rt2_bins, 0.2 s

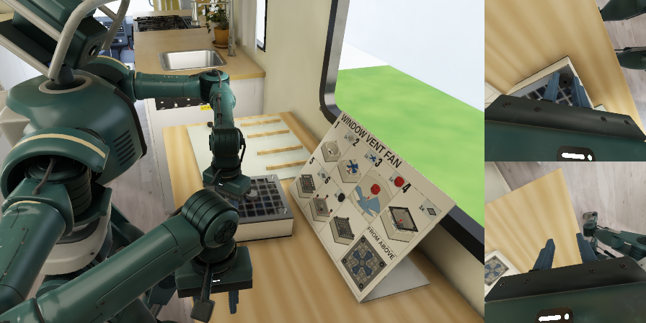R 294 -397 1028, 0 2 -100, -100 2 0, 43. L 351 -97 958, 0 0 -100, -74 68 0, 24. Base. Camera 281 -722 1543, 14 81 -56, 99 -17 0

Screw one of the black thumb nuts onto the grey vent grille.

0 128 128 128 128 128 128 156 128 128 128 130 128 40 222 128 128 128
